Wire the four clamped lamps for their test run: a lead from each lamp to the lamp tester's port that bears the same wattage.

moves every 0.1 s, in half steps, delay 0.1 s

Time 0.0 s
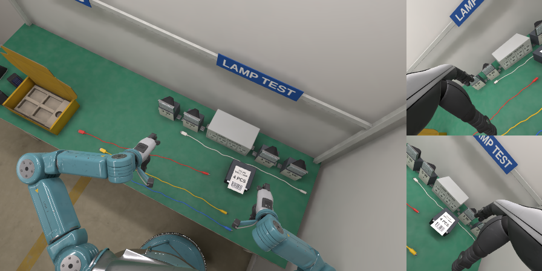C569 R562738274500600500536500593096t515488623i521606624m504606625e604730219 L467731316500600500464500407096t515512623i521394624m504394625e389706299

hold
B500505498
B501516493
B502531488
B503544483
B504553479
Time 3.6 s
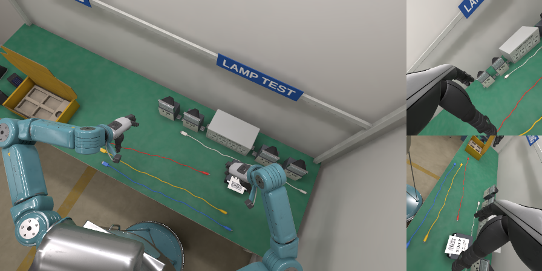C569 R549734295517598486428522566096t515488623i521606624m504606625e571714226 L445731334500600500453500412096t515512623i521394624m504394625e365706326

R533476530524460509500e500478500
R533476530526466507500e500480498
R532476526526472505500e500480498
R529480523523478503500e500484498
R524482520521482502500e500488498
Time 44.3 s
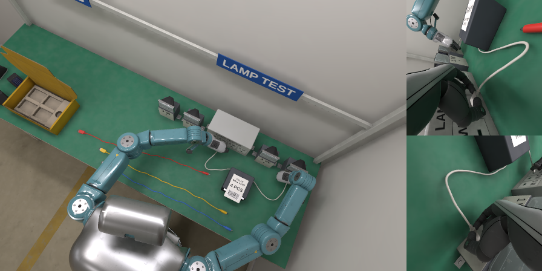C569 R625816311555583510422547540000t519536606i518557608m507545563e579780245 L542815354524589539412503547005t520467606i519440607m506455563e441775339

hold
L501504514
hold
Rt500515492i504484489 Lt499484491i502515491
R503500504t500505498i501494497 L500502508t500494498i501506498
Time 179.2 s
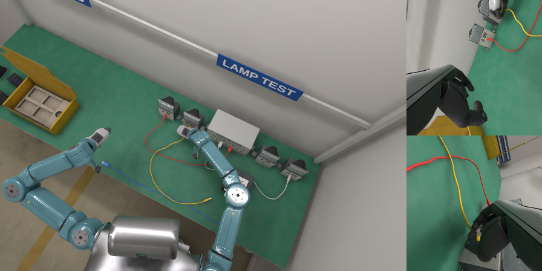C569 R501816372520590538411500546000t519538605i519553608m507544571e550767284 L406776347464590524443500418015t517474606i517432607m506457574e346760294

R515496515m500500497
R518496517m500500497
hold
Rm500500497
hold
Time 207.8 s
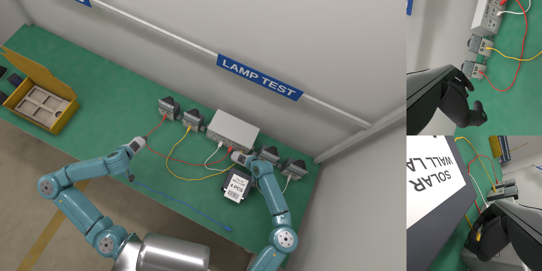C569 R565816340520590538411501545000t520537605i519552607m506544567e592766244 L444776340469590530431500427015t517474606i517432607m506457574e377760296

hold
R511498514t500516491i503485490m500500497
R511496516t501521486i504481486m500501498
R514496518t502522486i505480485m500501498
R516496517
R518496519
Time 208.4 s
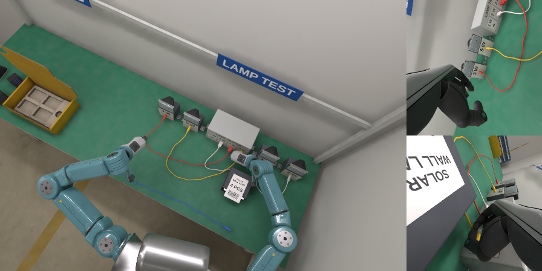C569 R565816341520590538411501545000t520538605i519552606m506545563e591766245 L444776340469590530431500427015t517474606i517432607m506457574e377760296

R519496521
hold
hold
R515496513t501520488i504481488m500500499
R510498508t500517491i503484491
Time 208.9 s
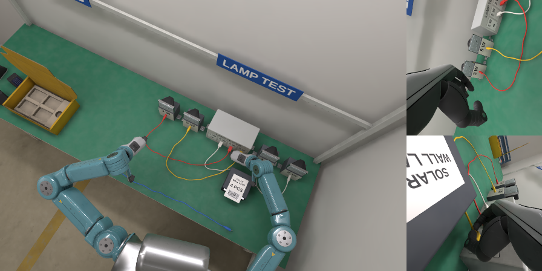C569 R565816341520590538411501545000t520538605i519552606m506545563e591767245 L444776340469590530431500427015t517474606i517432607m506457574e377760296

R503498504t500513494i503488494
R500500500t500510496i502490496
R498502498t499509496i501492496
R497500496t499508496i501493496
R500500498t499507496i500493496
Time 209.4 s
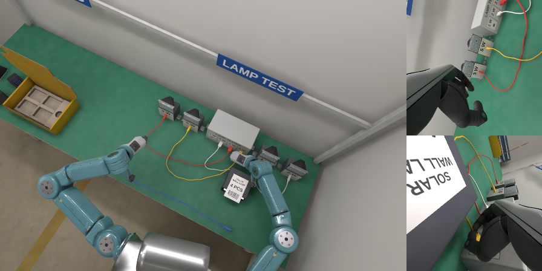C569 R564816340521590539411500546000t519537606i522551608m506545562e592766244 L444776340469590530431500427015t517474606i517432607m506457574e377760296

Rt499505497i498495497
Rt500505498i501495498
Rt500503499i501497499m500500501
Rm500500503
Rt500502499i500499499
Rt500498500i499505499m500499505
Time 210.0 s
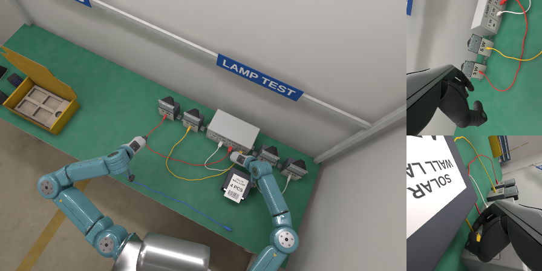C569 R564816340520590539411500546000t518536607i520552608m506545564e592766244 L444776340469590530431500427015t517474606i517432607m506457574e377760296

Rt500494501i499511500m500498508
Rt500492500i499512500m500499507
Ri499509500m500500505
Rm500501503
hold
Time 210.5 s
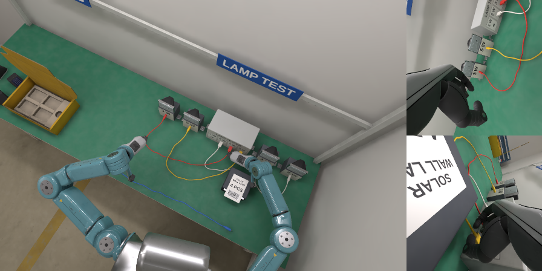C569 R564816340520590539411500546010t518529607i518565608m507543573e592766244 L444776340469590530431500427015t517474606i517432607m506457574e377760296

hold
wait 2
R500494498
R497486496
R496470491
R493454485e510466488
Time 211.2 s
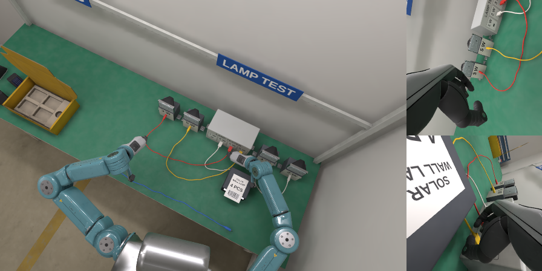C569 R564814339520590539411500546012t518528607i518566608m507544574e593764243 L444776340469590530431500427015t517474606i517432607m506457574e377760296

R489446478e512460481
R488448472e514462479
R490456473
R494470481
R496484491
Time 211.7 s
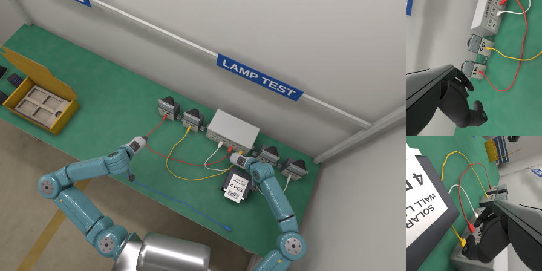C569 R561802333520590539411500546012t518528607i518566608m507544574e596756238 L444776340469590530431500427015t517474606i517432607m506457574e377760296

R497494496
hold
hold
B496500500
B484500500
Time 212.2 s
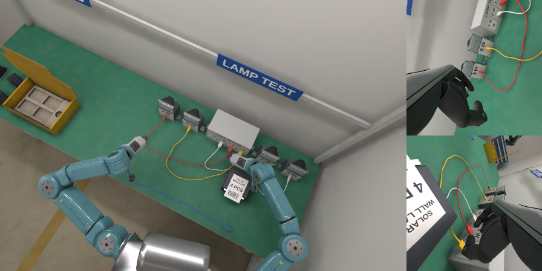C569 R561800332520590539411500546012t518528607i518566608m507544574e596755237 L444776340469590530431500427015t517474606i517432607m506457574e377760296

B469501500
B456501499
B449500499
B450500499
B458500499
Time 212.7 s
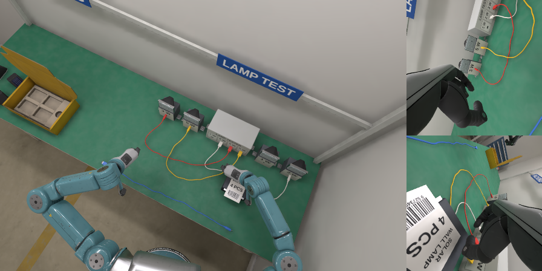C569 R553800317520590539411500546012t518528607i518566608m507544574e588755222 L436776325469590530431500427015t517474606i517432607m506457574e369760281

B471500500
B488500500
hold
hold
hold
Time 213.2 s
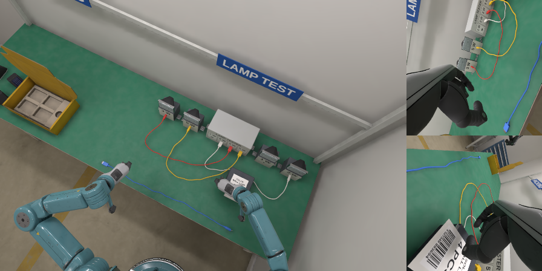C569 R547801305520590538411500546012t518528607i518566608m507544574e582755210 L430777313469590530431500427015t517474606i517432607m506457574e363761269

hold
hold
hold
R501500494500506500500i499501500 L495506503500498500500
R499500486500514500500 L489512506
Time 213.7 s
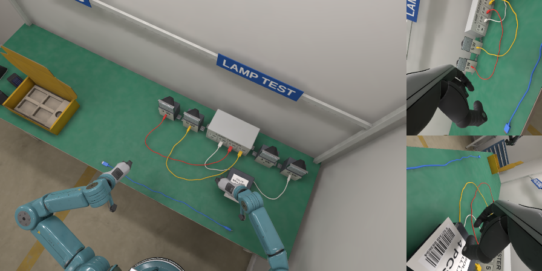C569 R547800305521590538412500547012t518528607i518566608m507544574e582755210 L430776313469590530431500427015t517474606i517432607m506457574e363760270

R499500476500524500500i500501500 L484522509500496500500
R498500470500530500500 L480528512500494500500
R498500468500532500500 L478530515500492500500
R499500465500534500500e500454478 L477530515500492500500
R499500465500536500500 L477532517500494500500
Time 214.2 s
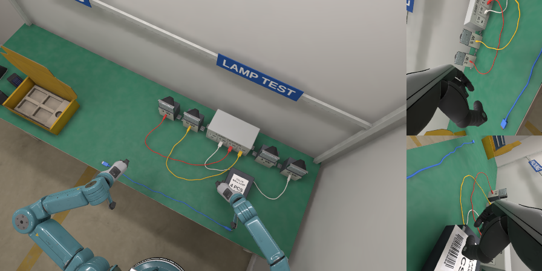C569 R547800297531590532427501569012t518528607i518567608m507544574e584746204 L425784317467590528436500424015t517474606i517432607m506457574e359763266

R499500464500536500500 L475532515500494500500
R499502465498536502500 L475532515500494500500
R499502465498536502500 L477532517500492500500
R499500465500536500500 L477532517500492500500
R499500465500536500500e489478498 L477532515500492500500
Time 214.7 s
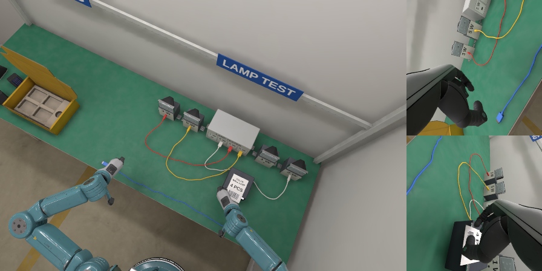C569 R547801287539590520453500588012t518528607i518567608m507544574e583739200 L418792321465590525441500420015t517474606i517432607m506457574e356766261

R499500465500536500500 L477532515502494500500
R499500467500536500500 L475534515502494500500
R499500467500536500500 L475532517500492500500
R499500465500536500500 L477532515500492500500
R501502465500536500500 L477532517500494500500
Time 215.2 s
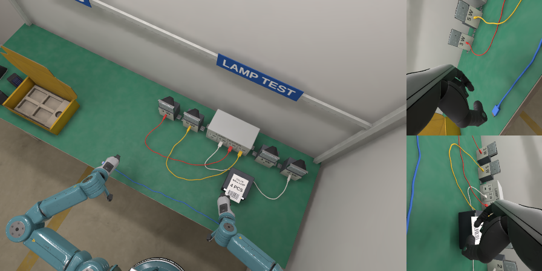C569 R547801277543590507484500599012t518528607i518567608m507544574e581735201 L412801325464590523446500416015t517474606i517432607m506457574e354768258

R501500467500536500500 L477532515500494502500
R501500467498536500500e482482510 L477532515500494500500
R499502465498536500500e478482513 L475532515500492500500
R501506465500536500500e484488511 L477530515500492500500
R501512463500534500500e486494513 L480530514500494500500
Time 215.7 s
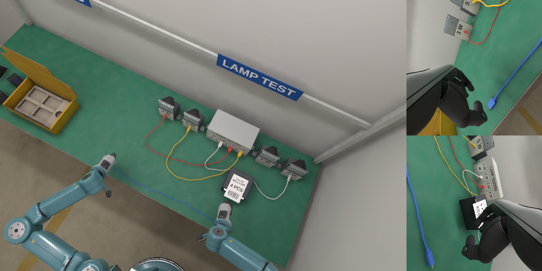C569 R548801268543590493517500599012t518528607i518567608m507544574e577732203 L405809329462590521451500413015t517474606i517432607m506457574e352768256

R502526461500536500500e486502519 L482524512500496500500
R502540459498534500500e486510523 L486518509500496500500
R501548463498528500500e491518524 L491512506
R500546469500522500500e494518522
R500534478500514500500 L500500500
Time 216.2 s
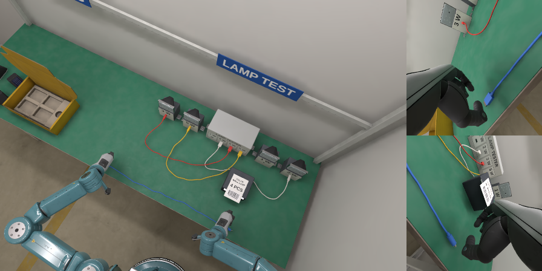C569 R548811258539590482543500590012t518528607i518567608m507544574e574735209 L402814331462590520454500411015t517474606i517432607m506457574e352768255

R500520488500508500500
R501510496
hold
hold
hold
R498514500500502500500 L500516502
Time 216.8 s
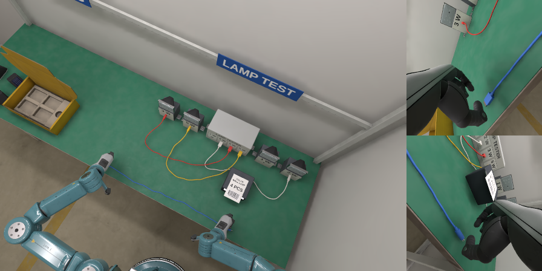C569 R548814256539590480546500589012t518528607i518567608m507544574e574736210 L402814331461590520454500411015t517474606i517432607m506457574e352768255

R498530500500504500500 L498532502
R500546500 L498546502
R500548500 L500548500
R500538500 L502538500
R500522500 L500522500
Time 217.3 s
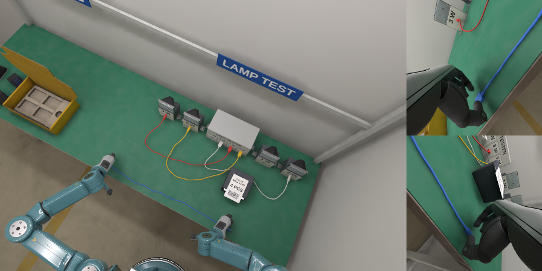C569 R548823256538590479548500588012t518528607i518567608m507544574e573742214 L402823331461590520454499411015t517474606i517432607m506457574e353769256

R500510500
Rt500499500e495498503 L500504500
hold
Rt500499500 Li500500501
hold
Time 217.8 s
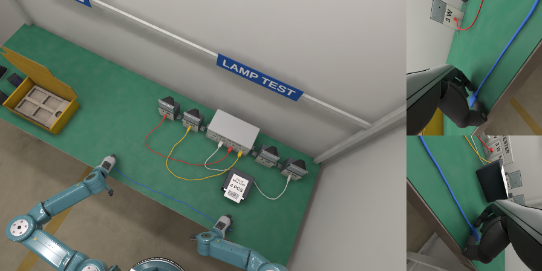C569 R548824256539590480548499588013t517528606i517567607m507544574e573742215 L402825331462590520454500411015t517474606i517432607m506457574e353769256

Rt500505501i500496501 Lt500495500i500504501
R498504498498498500500
Ri500496501 L498504500i500505500
Ri501495500 Li500505500
Lt500499500i500505500
Rt501501500i501495500 Lt500499500i500505500
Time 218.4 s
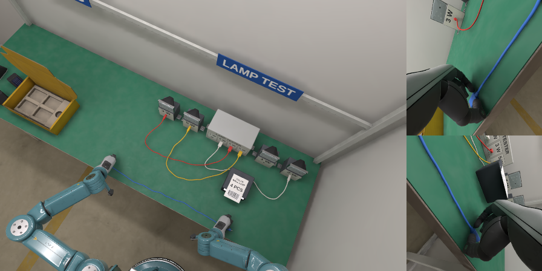C569 R548824256539590480547499588007t517532607i518564608m507544574e573742215 L403824332462590520454500411008t517469606i518436608m506457574e353769256

Rt500502500i500495500 Lt500498500
Lt500497500i500505500
R500502498t501503500i501495500 L498500498t500497500
R500496498i501495500 L498492498t501499499i501502499
R498484498498500498500t501503500i501495500 L500484498501500504500t501496497i501505497m500500497
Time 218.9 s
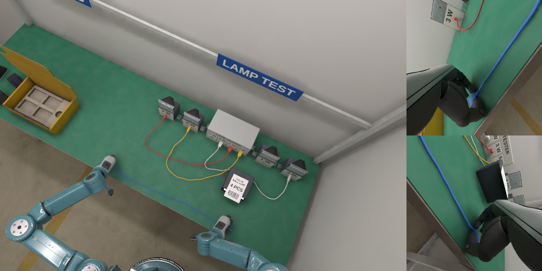C569 R548824256539590480547500588002t517534607i518559608m507544574e573742214 L402824331462590520454500411005t517468607i518439608m506457574e352769256

R498474500496500493500t500499499i500499499 L502472500506500507500t501494496i501506496
R496456503493498487500t500503497i500497497m500500498 L506456499509500513500t500497498i500503498m500500497
R493436504490500482500t501507495i501494495m500500497 L507438496510500520500t500497499i501504499m500500497
R493418504487500478500i501493496m500500497e458450503 L509418494511500522500m500500497
R491406504487500476500t500505498i501495498m500500497e458440494 L509404494511500522500m500500497
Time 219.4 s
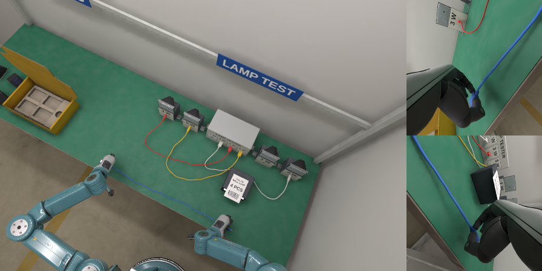C569 R547813256548584475547500588001t518535606i518557607m507544572e567734215 L403813331452584525454500411005t518467606i518439608m506457569e354768258

R491398504487500478500t500503499i501497499m500500497e457444490 L509396496511500522500m500500497
R491396506489500478500m500500497e463450487 L509396496511500522500m500500497
R491400506490500480500m500500497e463456487 L509402496510500520500t500496498i500505497m500500497
R491410504490500482500i500496499m500500497e465460487 L509412496510500518500t500497499i500504498
R493428504491500486500e471470490 L507428496507500515500m500499498
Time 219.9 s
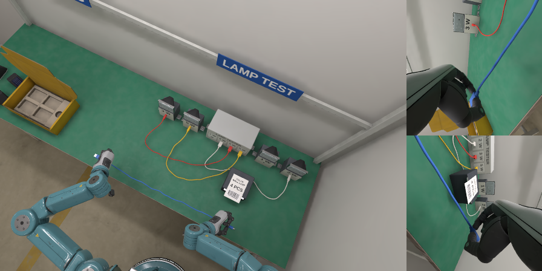C569 R545786257563571467546500589001t518535606i519557608m507544567e557721211 L405786330437571533453500412005t518467606i518439608m506457565e359766266

R496448503494500489500m500500497e478478492 L505448497504498511500
R498470502496500493500 L504468499504498507500
hold
R500498500
hold
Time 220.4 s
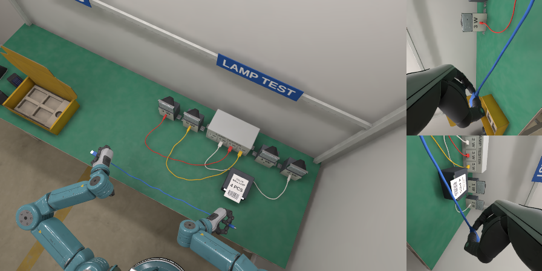C569 R544776257567565464546500589001t518534606i518557608m507544564e554718210 L406776330432565535454500411005t518467606i518439608m506456563e362764269

hold
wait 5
B502502500
B508510500
R500502502 L498502502 B516520500
B524530501
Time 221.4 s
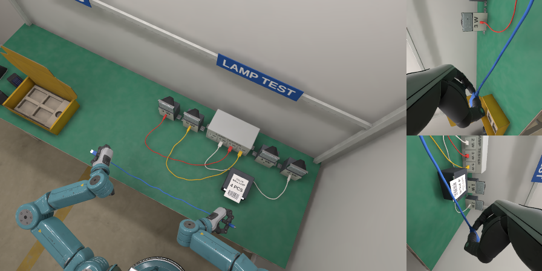C569 R543776260567565465546500589001t518534606i518557608m507544564e552718215 L405775333432564535454500411005t518467606i518439608m506456563e360764274

B530538501
B534544501
B537548501
B538549501
B537547501
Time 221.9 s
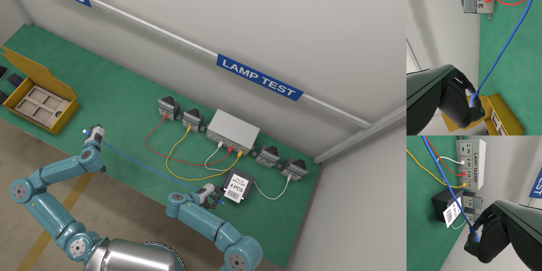C569 R531776288568565465546500589001t518534606i518557608m507544564e539718244 L391776359432565535455500411005t518467606i518439608m506456563e347764301

Ri501496497m500501500 B533543501
B529537501
B523529500
B515519500
B507509500
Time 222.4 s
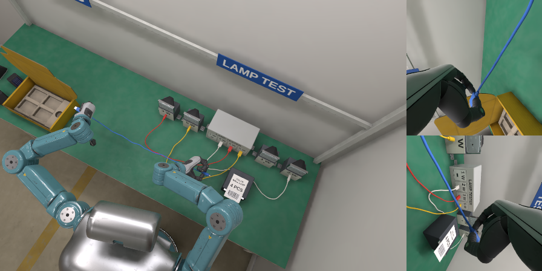C569 R520776312568564465546500589002t518534606i519557608m507545564e529718266 L380776384432565534455500411005t518467606i518439608m506456563e337764323

hold
hold
hold
hold
hold
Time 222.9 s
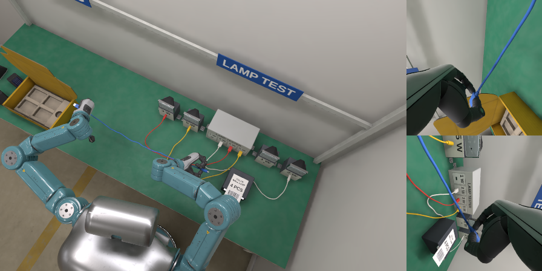C569 R519776313568565465546500589002t518534606i519557608m507545564e529718266 L380776384432565535455500411005t518467606i518439608m506456563e336764323

hold
hold
hold
hold
hold
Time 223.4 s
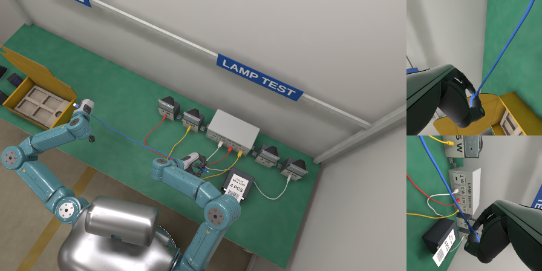C569 R519776313568565465546500589002t518534606i519557608m507545564e529718266 L380776385432565535455500411005t518467606i518439608m506456563e336764323

hold
hold
hold
hold
hold
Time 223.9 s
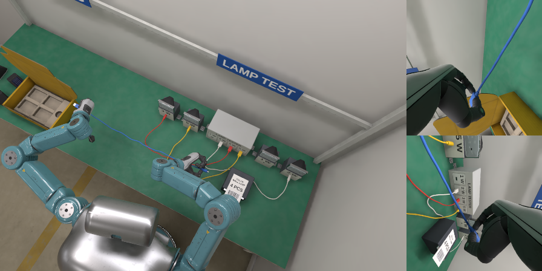C569 R519776313568565465546500589002t518534606i519557608m507545564e529718266 L380776385432565535455500411005t518467606i518439608m506456563e336764323

R512496498m500500499 L512496498i501505498
R527492492500498500500t500504498i501495497 L527492494500502500500
R543488489 L543488491i501505497
R553486487500498500500 L553484489500504500500m500499499
R566482482500498500500 L567480488500504500500
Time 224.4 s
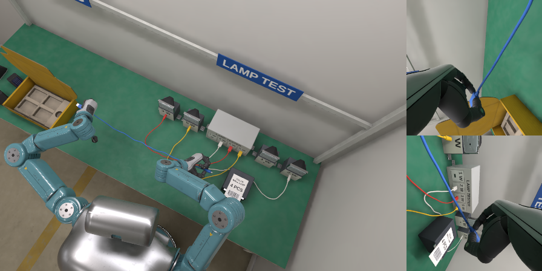C569 R525774311568565466545500589002t518534606i519557608m507545563e535717261 L386774383432565535454500411005t518468606i518440608m506456563e342762329

R578478480500496500500 L579478486500504500500
R587474478500496500500e559500431 L588476482500504500500e571472549
R593472477500496498500e556502425 L592474481500506500500e573450538
R593472475500496498500e559514427 L594474479500506500500e573434526
R592476473500494500500t500506498i501494497e567534429 L595474477500506500500e575430519
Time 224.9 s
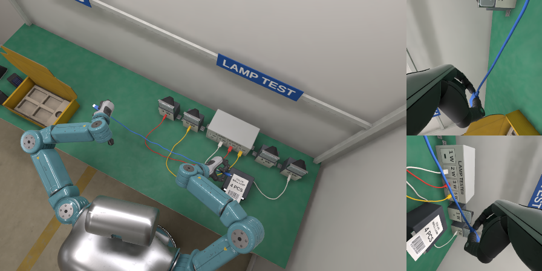C569 R545768307569564467542500591002t518534606i519557608m507545563e547718247 L405769380434565538450500413006t518468606i518440608m506455562e356756338

R588480472500494500500t500505498e570552433 L594480473500506500500e578434513
R584484471500494500500t500506497i501493496e562556434 L595484466500508500500e579442508
R580488470500494500500t500507497e550552433 L592488463500508498500e578442502
R575488468502492500500t500508496i502491495e544554434 L591490457498508498500e577436488
R573490467502492500500t500510496i502490494e541562439 L591490455498508498500e577430478
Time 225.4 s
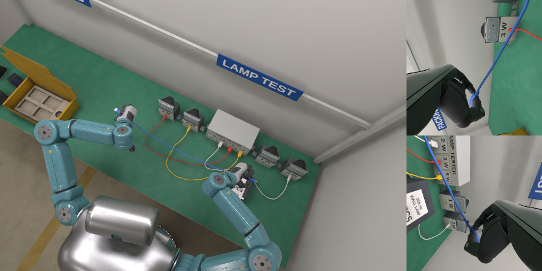C569 R570763298571565472537500593001t518534606i518557608m507545563e566732226 L433763371437565542445500417006t518468606i518440608m506455562e381736340

R573492467500492500500t500506498i501493496m500500499e533562440 L591492455500508498500e578430470
R573492467500492500500t500505498i501494497e525558444 L591492455500508498500e579442468
R573492467500492500500t500504498i501495497e517554445 L589492455500510498500t499495498i501506497e580464473
R573494469500492500500t500505498e514552448 L591494457500510498500t499496498i501505497e582482479
R572494471500490500500 L592494459500510498500e582490479
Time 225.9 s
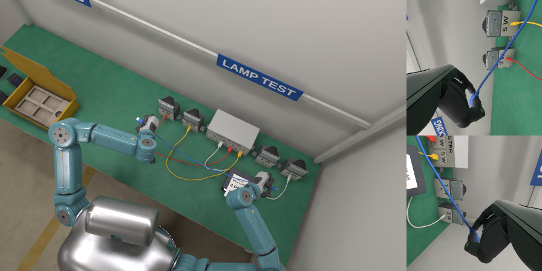C569 R587761291572566477530500595001t517534607i518557608m507545562e572745213 L455761360440565546439500421006t518468606i518440608m506455562e398724334

R568496474500488500500 L592496459498514500500
R565496477500484500500t500504498 L592498461500518500500
R562500481500478500500 L593500465500522500500
R558502486500476500500 L596502468500524498500
R555504489500474500500t500505498 L596504468500528498500e556506474
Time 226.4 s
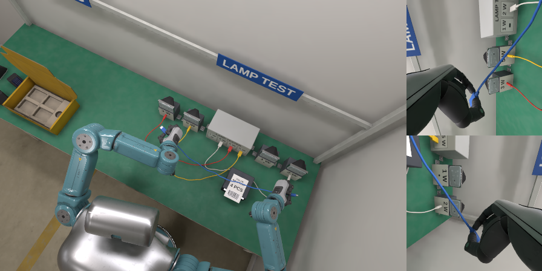C569 R607760284574566489515500599001t517534606i518557608m507545562e572756200 L482760349448566554427499431006t517467606i518439608m506455562e422724327

R552508494500470502500 L592508473500530498500t500495498i501506497
R541518500499466504500 L580516480498534498500t500494498i501507496
R524526509499464504500t500506498i501493496 L567526488495536497500t501493497i502508496
R506532519499464506500t500507497 L549534498493536497500t501492496i502509495
R495538524498464509500t500504498i501495497 L533538503491536498500t501491496i502510495
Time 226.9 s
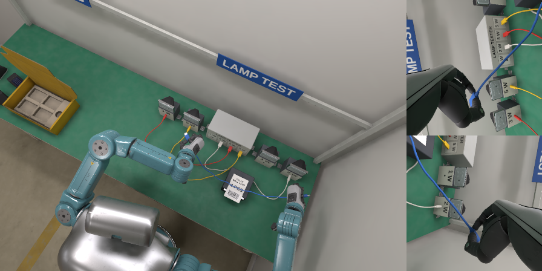C569 R617764285573568508489501599001t517534607i518557608m507545562e572760195 L503764344464567565412499452006t517467606i518439608m506455562e430727325

R489540527496464509500 L526540507489538496500t500492497i501509495
R488542529496464509500 L524540509489538496500t500495498i501506497
R486542529496464509500 L524542509489536496500t500496498
R486542529496464509500 L524542509489536496500i501505497
R482540532491466508500 L523540512489536498500
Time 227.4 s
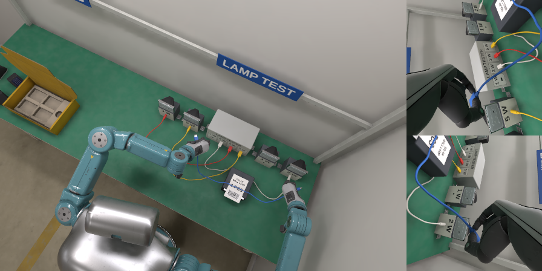C569 R613776293560574529455501589002t517534606i519557608m507545562e572761198 L512776346490575566401499487005t517467606i519439608m506455562e423738335

R477538535487466505500 L523538514488534500500t500497499
R473536538484466501500 L523536514486534501500
R472534541482468500500e508480551 L523534514486534501500
R470534541480470500500e506474558 L521534514486532501500
R468532541480470500500e503478565 L521534514486532503500
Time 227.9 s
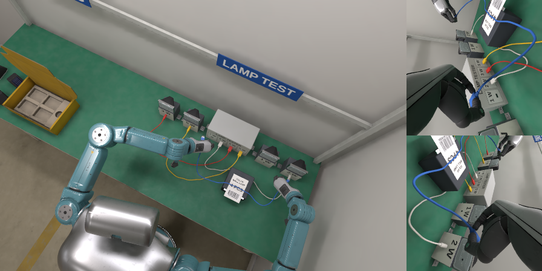C569 R606786303548581535430511571002t517534606i519557608m507545562e574757210 L519786349509582557402499518006t517467606i518439607m506455562e421749341

R463538546479470498500 L522536516488530502500t500496498
R457542550479472498500 L522538518488528502500
R457538548482478500500 L520538516490522502500t500495498i501507497
R458534543485484499500 L517534513492518502500t501494497i502508496
R464528536490488500500 L512528510496512501500t501492497
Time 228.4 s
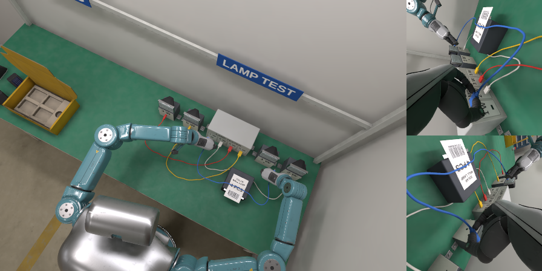C569 R596796315540586531416522549002t517534606i519557608m507545562e574755227 L525796353520588544409500541006t517467606i518439608m506455562e424759342

R471522528492492500500 L508522509496508501500t500496498i501506497
R481514518496494499500 L506516507498504502500t500496499i500505498
R490510510 L505510503
R495504505498498500500 L502504502i501505497
hold
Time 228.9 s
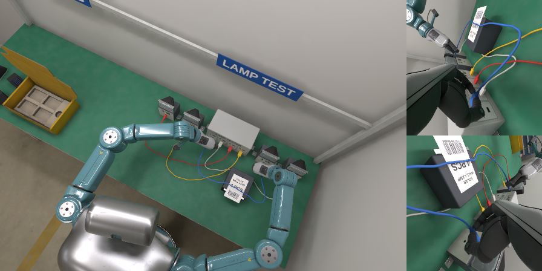C569 R590800321539587529413525543002t517534606i519557608m507545562e573755233 L527800354521589541411500546006t517468607i518440608m506455562e426762341

R500500500500500500500
hold
hold
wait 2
R500498498 L500498498
hold
